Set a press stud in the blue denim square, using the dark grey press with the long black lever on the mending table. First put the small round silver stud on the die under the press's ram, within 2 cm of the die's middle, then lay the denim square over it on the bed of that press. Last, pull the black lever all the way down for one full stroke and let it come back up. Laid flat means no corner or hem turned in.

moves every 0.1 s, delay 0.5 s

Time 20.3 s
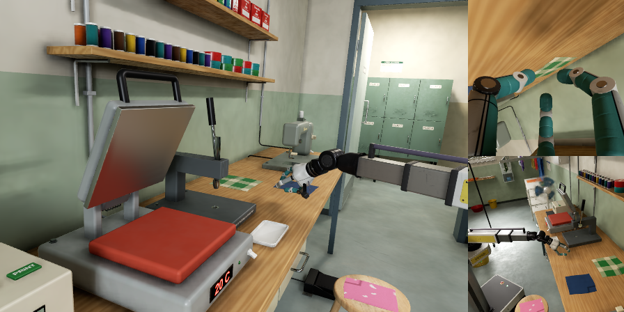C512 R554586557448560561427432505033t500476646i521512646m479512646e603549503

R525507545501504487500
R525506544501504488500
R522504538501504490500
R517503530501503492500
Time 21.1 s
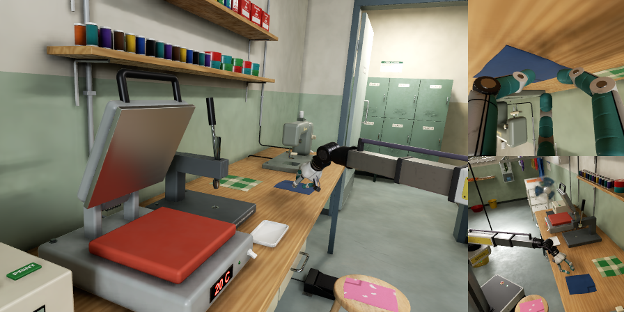C512 R578593594477572566409460512033t500476646i521512646m479512646e606549534

R500501500
R501502500498500499500
R501504500497500499500
R501505500496500499500
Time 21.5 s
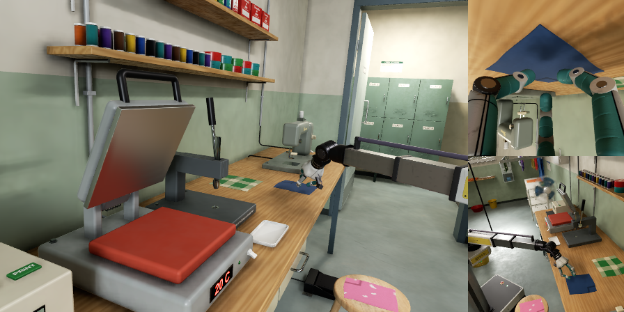C512 R581594600483572567407466513033t500476646i521512646m479512646e606549537

R501506499496500499500
R501505499496500499500
R501505499496500499500
R500506500495500499500
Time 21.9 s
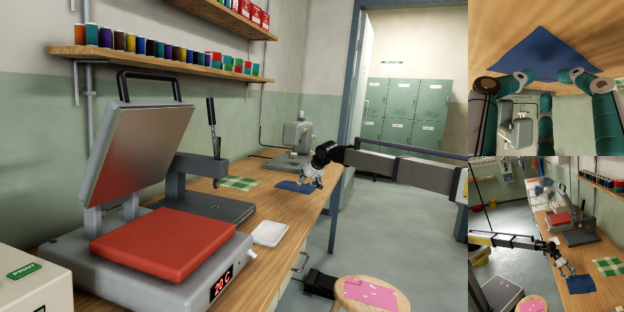C512 R582594600483574565407466514033t500476646i521512646m479512646e606549538

R500506500495500498500
R500506501495500498500
R500505500495500498500
R500505500495500499500
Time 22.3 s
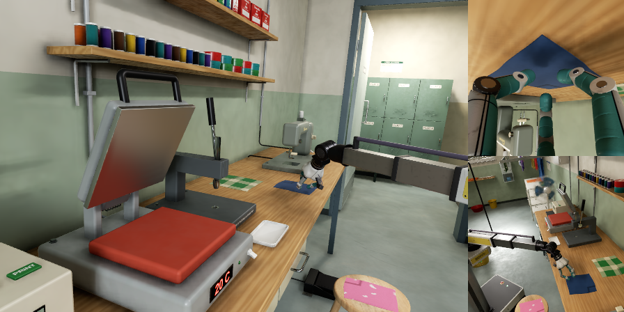C512 R582597599484577561406468515033t500476646i521512646m479512646e606549540

R500505500495500499500
R500500500501500500500
Rt500497502i502498501
Rt500496502
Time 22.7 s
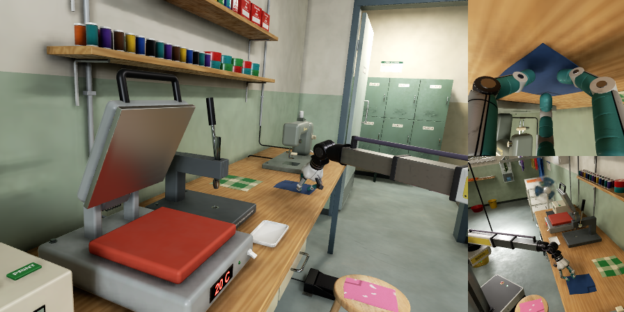C512 R582599599486582556406471518033t500476646i521512646m479512646e605549544

hold
Rt500496501i502499501
hold
Rt500500501i500499501m501499500
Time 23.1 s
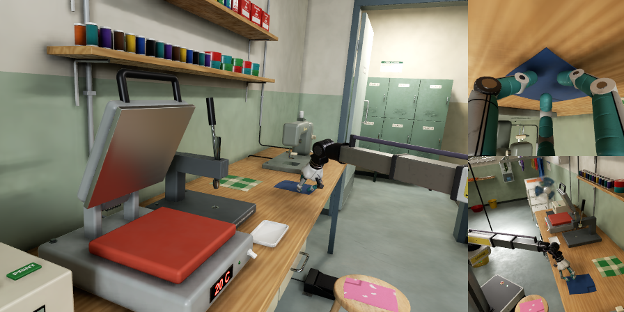C512 R582600599486583554405473518031t500478646i520513646m479512646e605549544

R499502500499501500500t500504500i496498500m504498500
R499503501498501500500i496497500
R499503501498500500500t500505500i496497500m504498500
Rt500503501i497497500m504498500
R499502501499500500500t500503501i497497500m504497500
R499502501499500500500t500503501i497497500m504497500
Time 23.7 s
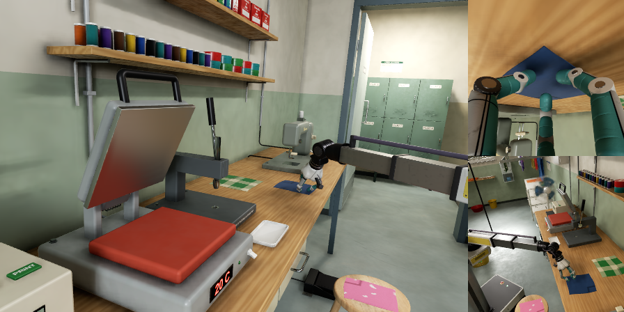C512 R582600599487583554406473519029t500478646i519512647m480512646e604549545

R499502501499500500500t500503501i497497501m504497500
R498502501499500500500t500502501i498497501m504498500
Rt500502501i498497501m505498500
Rt500502501i497497501m505498500
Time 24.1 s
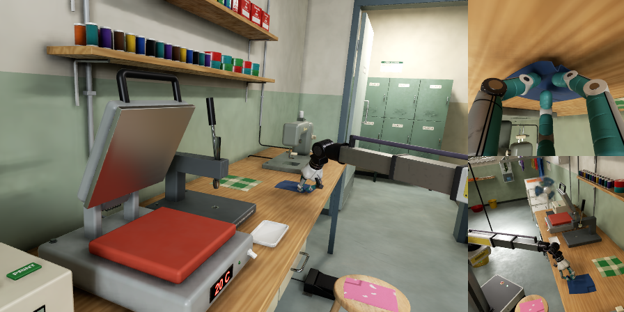C512 R582601599487584552406473519017t500485646i513509646m484509647e604549546

Rt500502502i497497501m505497500
R499500501t500503501i497496500m505497500
R499498501503500501500t500504501i500498500m505497500
R498495501505500502500t500500499m506497499
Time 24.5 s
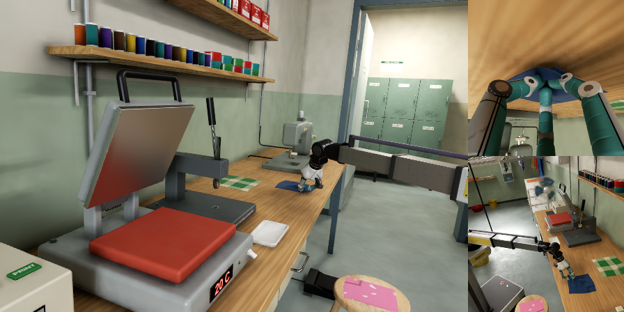C512 R582601599487585551405474520006t500491645i508506646m489506647e604549546

R499492501507500503500t500500499m506496499
R500491499506500502500t500508497i491493495m509495495
R500495499504500501500t500519490i478486484m521488483
Rt500529481i467480470m532482469
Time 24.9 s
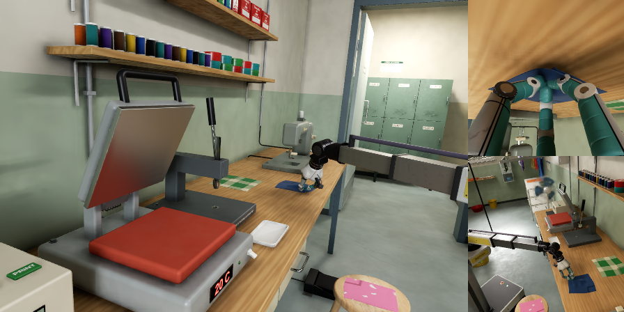C512 R582601599487584552406473519001t500492647i507507648m493504648e604549545

Rt500530478i464478465m533480465
Rm532480466
Rm532480467
R499500498500501500500
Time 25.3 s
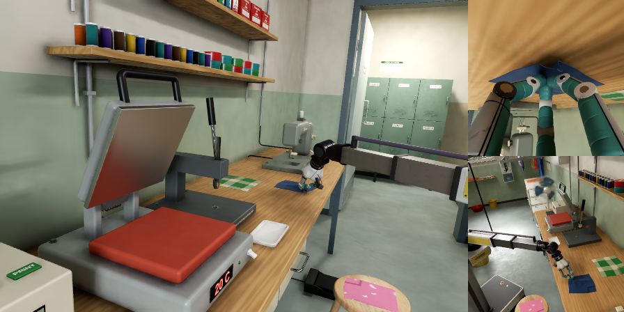C512 R582598599485580559406470517000t500493647i507506648m496503647e605549542

R493499489500506501500
R485499479500511502500
R479499471500515503500
R476500467500518503500
R475500465500519503500
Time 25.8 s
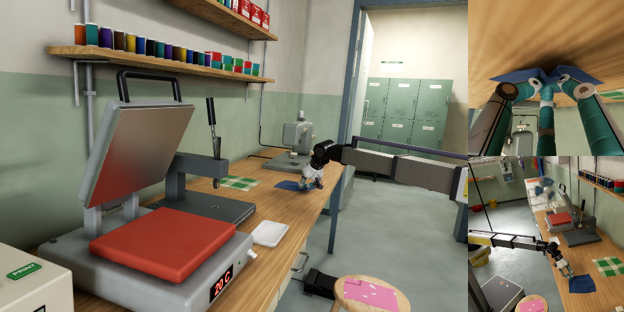C512 R582598599485579559406470517000t500494647i507506647m497503646e605549541

R475500466500519503500
R475500466500519503500
R475500466500518503500
R475500465500518503500
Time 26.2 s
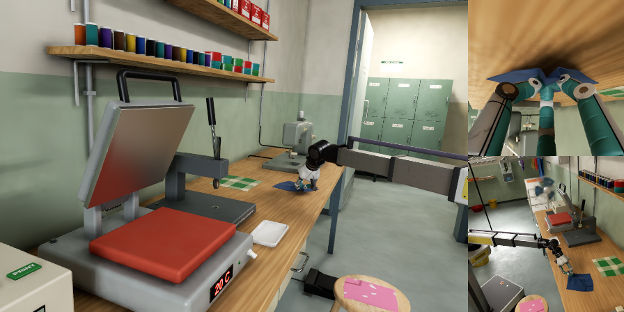C512 R575598590493579561411467532000t500494647i507506647m497503646e593549531

R474499465501517504500
R473499464501514505500
R473499463502510506500
R474498463502506507500
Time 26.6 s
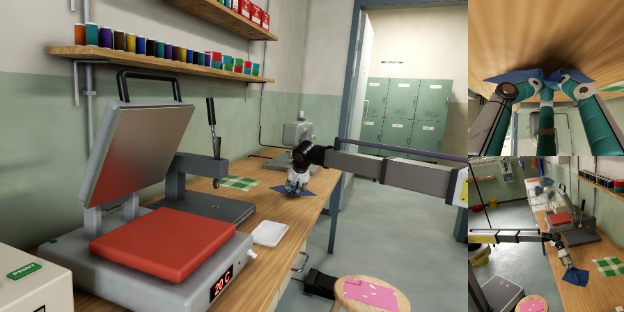C512 R565597576506579561425463555000t500494647i506506647m497503646e577549519

R474498463503504507500
R474497463503503508500
R474496463504502508500
R476493464505500508500
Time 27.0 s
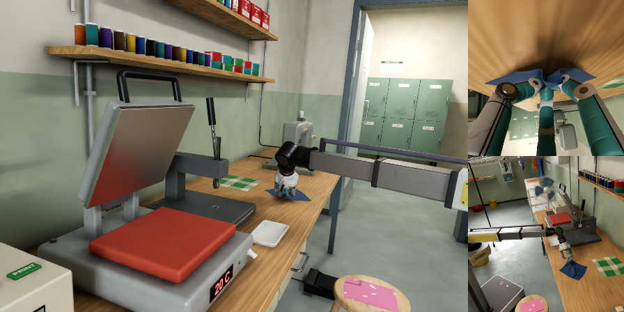C512 R553597562515578560441458569000t500494647i506506647m497503646e563549507

R477491464507499508500
R478490465507498508500
R479491467507497508500
R479492470505496507500
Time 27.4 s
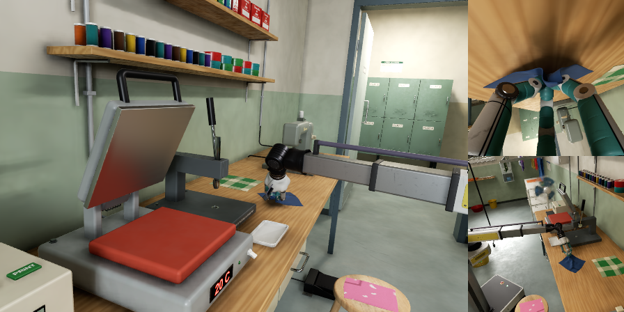C512 R541596547510577563450449570000t500494647i506506647m497503646e556549492

R477494471503496508500
R476496473501495508500
R475497476500495507500
R474498479500495506500
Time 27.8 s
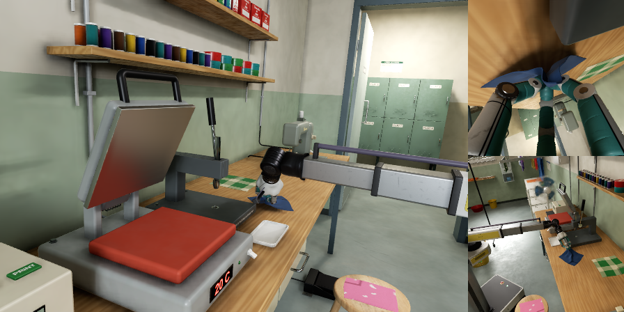C512 R531592533501570571455437563000t500494647i506506647m497503646e553549475

R472499481499496506500
R471499483499496506500
R471499484499496505500
R471499484499496505500
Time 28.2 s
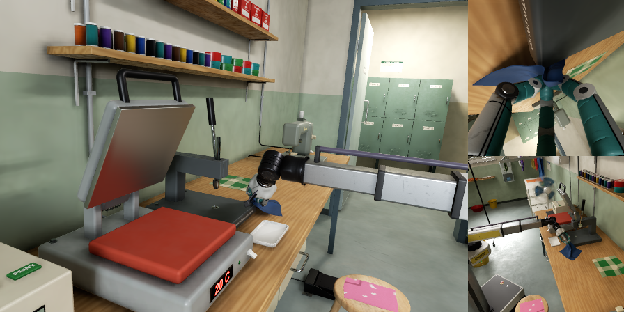C512 R521590521489567574459429558000t500494647i506506647m497503646e550549465

R472499484499496505500
R472499483498496506500
R474499483498496506500
R475499483497496507500
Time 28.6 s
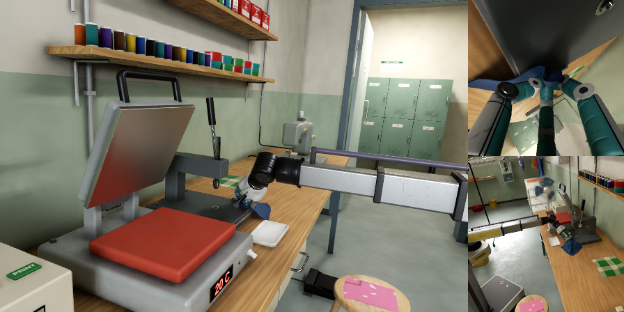C512 R508589514479566573462426556000t500494647i506506647m497503646e544549460

R476499483496496508500
R478499484495497509500
R479500486494497509500i466478466
R481501488493498508500
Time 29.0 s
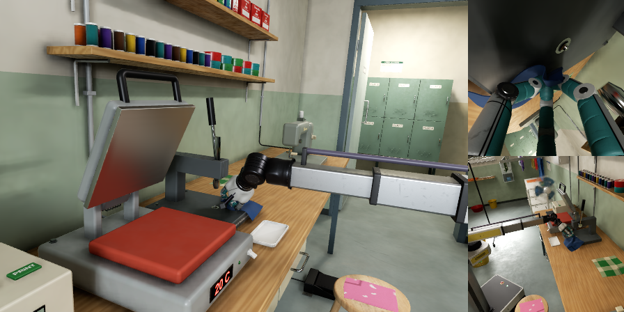C512 R496589508470565570464425555000t500494647i506506647m497503646e537549456

R484501490494498507500
R490500494
hold
hold
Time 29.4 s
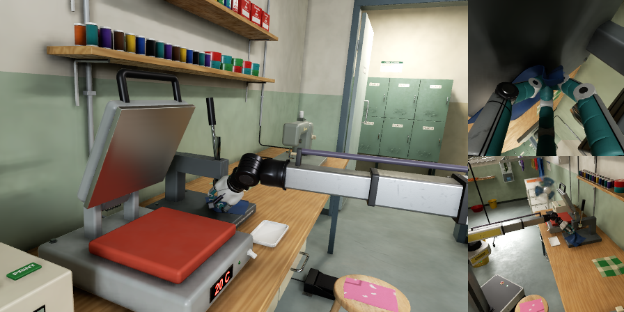C512 R486589501460565565471424558000t500494647i506506647m497503646e534549453

hold
Rt500526481i469479470m529482471
R500501500499500500500t500512491i483488485m515491486
Rt500495498i502499497m495502498
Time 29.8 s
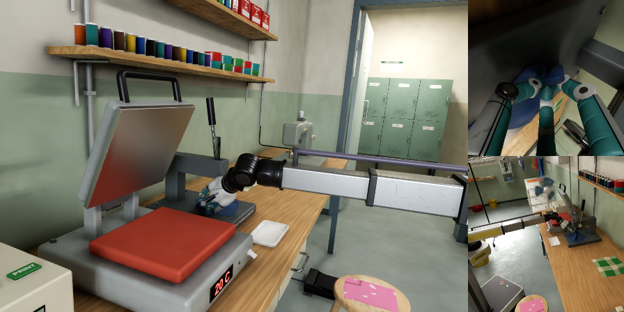C512 R480589498453565560475425562000t500494647i506506647m497503646e533549453

R500501500499500499500t500489500i510503499m488506500
R500501500t500488500i511504500
R500501500t500492501i508504501
R500502500499500499500i503502501
R500502500t500500501
R500503500499500499500
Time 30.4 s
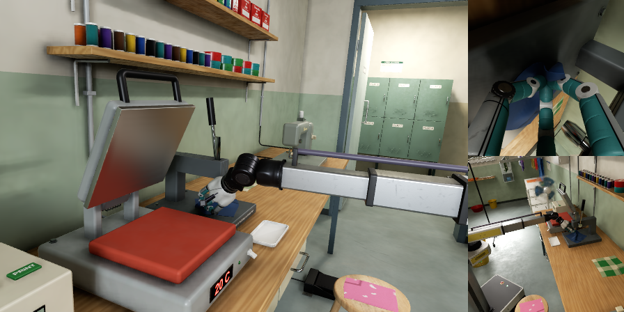C512 R480589498453566559475426562004t500489645i508506645m493504645e533549453

R500503500498500499500t500500501
R500500500500500500500
Rt500497501
Rt500496501
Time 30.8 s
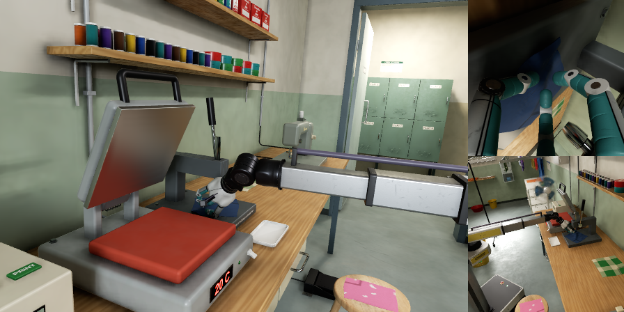C512 R480590498454567558474427563020t500482646i516509646m485509646e532549454

Rt500496501
hold
hold
R503500498t500496502
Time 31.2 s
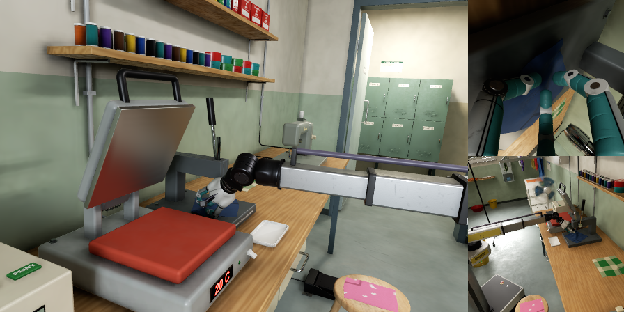C512 R480590497454567558474427564019t500484646i516509646m485509646e532549454

R506500496
R508500495
R508500495
R506500495t500495502
R504499496
R502496498502500502500
R502492498504500504500t500493501i501501500m498501500
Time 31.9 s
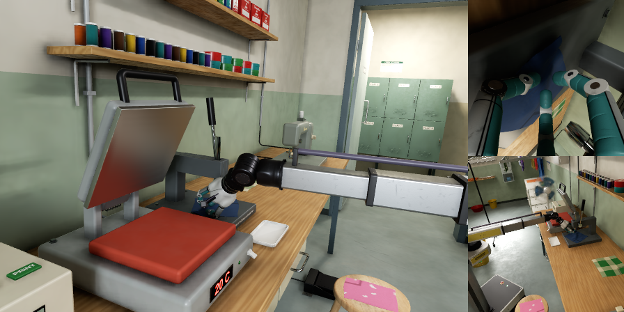C512 R481590496454567558474427563019t500483646i516509646m485509646e534549453

R507486494507497506500t500493500i502501500m497502500
R514479490509494508500t500499499
R524473485511490511500t500502499i502501500
R531470483511487513500
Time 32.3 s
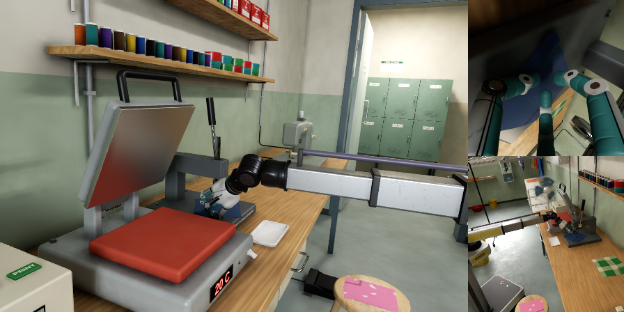C512 R483590495454567558474427563020t500482647i516509646m485509646e536549451

R536469490509486515500
R536469501505486517500t500501500
R534469513501488519500
R532470520499491518500
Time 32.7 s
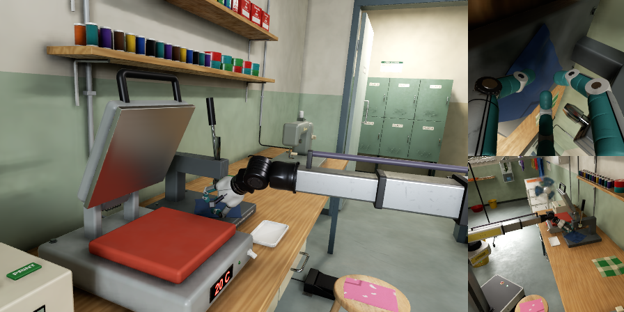C512 R487583492445555562478418553027t500476647i517510646m482510646e548549445

R523477518499494514500
R514484511499496509500
R509489507499497507500
R510490508499497506500
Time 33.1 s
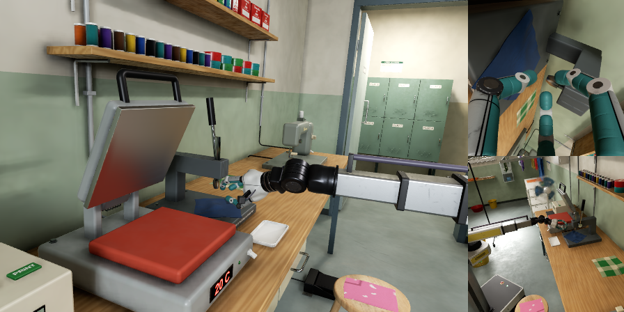C512 R501570488423534554488409540027t500478647i518511647m482511646e574549447

R510490508499497506500
R509490507499497506500
R509490507500498505500
R508491506500498505500
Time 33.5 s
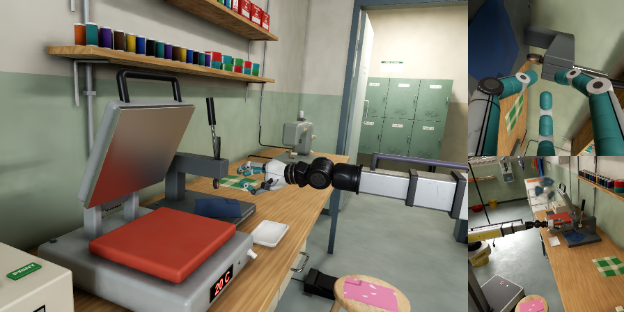C512 R509561494414520547502409541027t500479647i518511647m482511646e586549454

R508491506499497505500
R508491506499497505500
R508491506500497505500
R508490506500498505500
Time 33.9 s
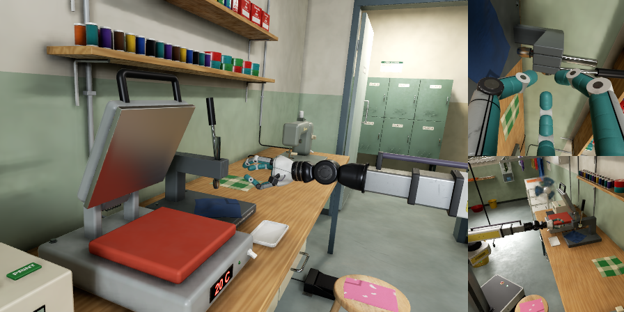C512 R513557497411513544508410542027t500479647i518511647m482511646e591549458

R508491506499498505500
R508490506499497505500
R512486509499497507500
R514484510499497509500
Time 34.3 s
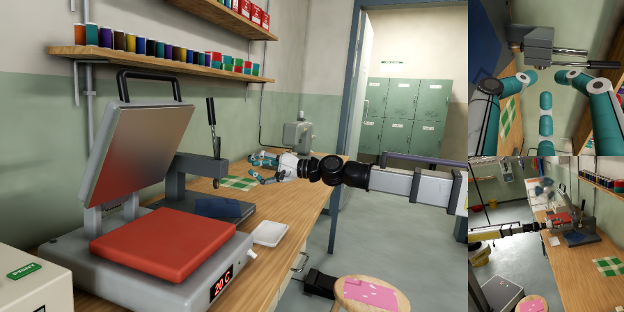C512 R517553499409507541513411543027t500479647i518511647m482511646e595549461

R509488506
R503495503500499502500
hold
hold
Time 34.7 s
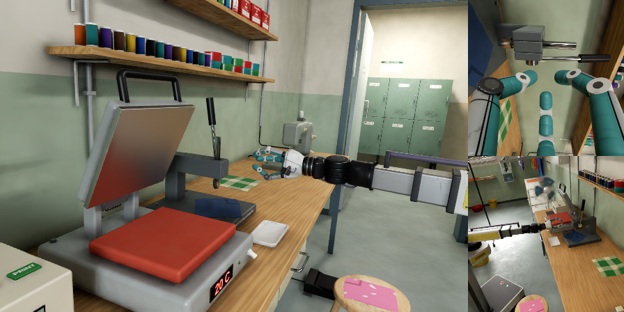C512 R521549502407500538518412544027t500479647i518511647m482511646e600549465

hold
R500496500500500500500e500497500
R500491500e500491500
R500485500e500486500
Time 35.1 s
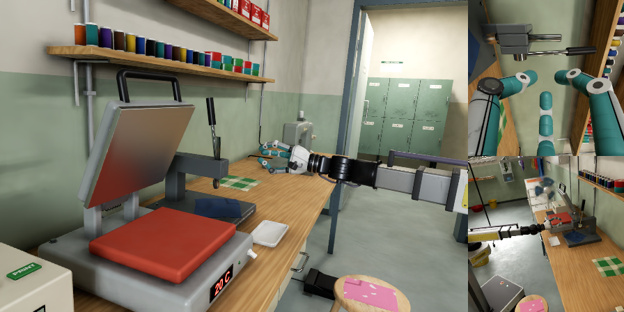C512 R524545504407494536523413545027t500479647i518511647m482511646e602549468

R500481500e500481500
R500476500e500478500
R500471500e500477500
R500470499e500477500
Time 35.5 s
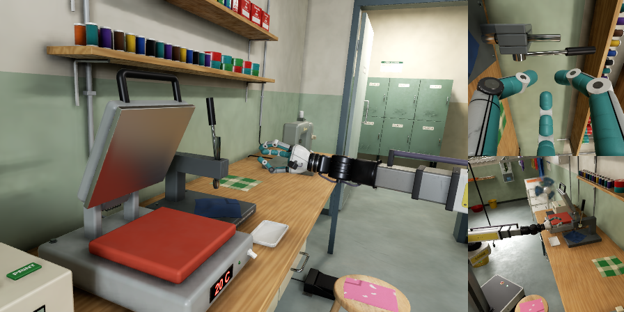C512 R524544504407494535523414545027t500479647i518511647m482511646e602547468

R500472499e500477500
R500474500e500477500
R500475500e500477501
R500473500e500477501
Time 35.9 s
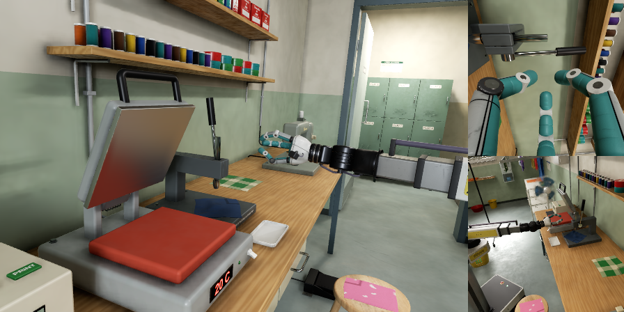C512 R524534504407493535523414544027t500479647i518511647m482511646e602539468

R500473500e500477500
R500474500e500477501
R500475500e500477500
R500474500e500477500
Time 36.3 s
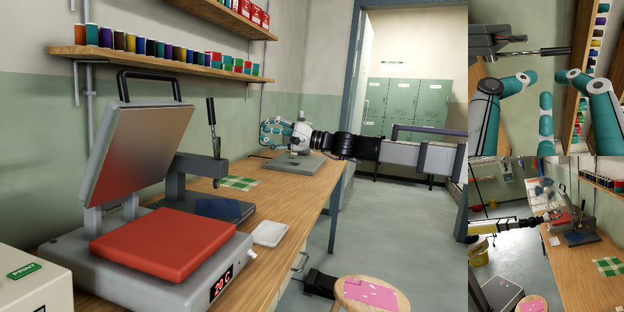C512 R524524504407492535524414544027t500479647i518511647m482511646e602529468

R500474500e500477500
R500474500e500477500
R500474500e500477500
R500475500e500477500
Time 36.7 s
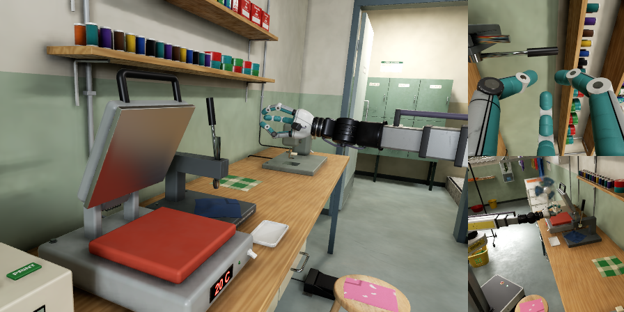C512 R524514504407492535524414544027t500479647i518511647m482511646e602519468

R500475500e500477500
R500477500e500477500
R500481500e500478500
R500488500e500485500
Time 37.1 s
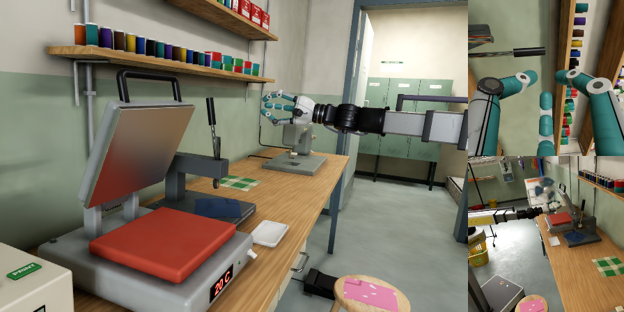C512 R524504504407492535524414544027t500479647i518511647m482511646e602509468

R500494500e500494500
R500499500
hold
hold
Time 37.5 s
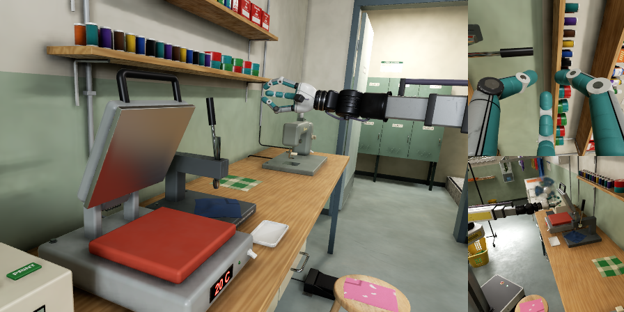C512 R524495504407494535523413545027t500479647i518511647m482511646e602499468

hold
R486500505
R471500511
R457501517
R452500519
R449500520
R449500520
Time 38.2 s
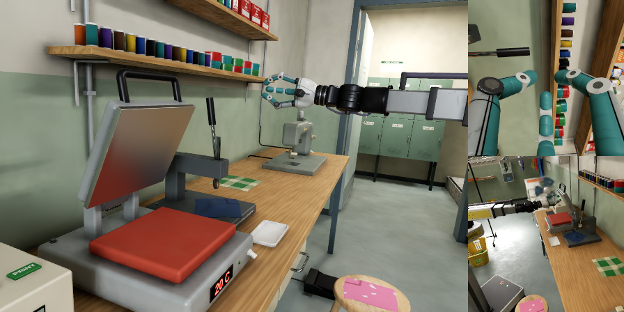C512 R522493505407494535523414545027t500479647i518511647m482511646e600497468

R449500520
R449500520
R449500520
R450500520t500502500i499499500m501500500
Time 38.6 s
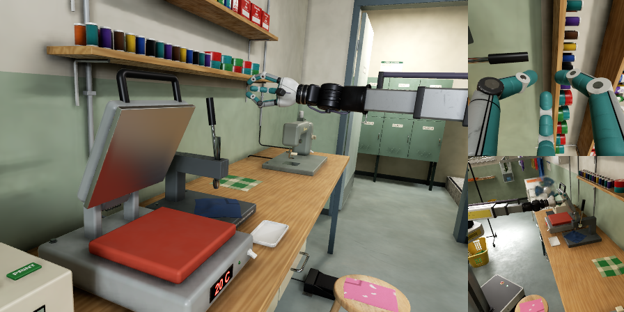C512 R506494512407494536523413545027t500479647i518511647m482511646e582497477

R454500518t500501500m500500501
R461503515499500499500t500507497i492495496m507496497
R475510510498500496500t500502500i499499500m500499500
R488517504498500492500t500504500i497499500m503498500
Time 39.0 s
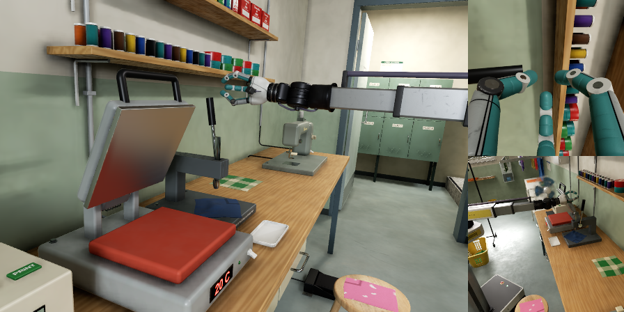C512 R485494521407494535522414545027t500479647i518511647m482511646e561497487

R496521501497500490500t500502501i499500502m501499501
R498522501497500490500t500504501i498499501m503499501
R499522501496500490500t500504500i497498500m504498500
R501522500496500490500t500505500i496497500m504498500
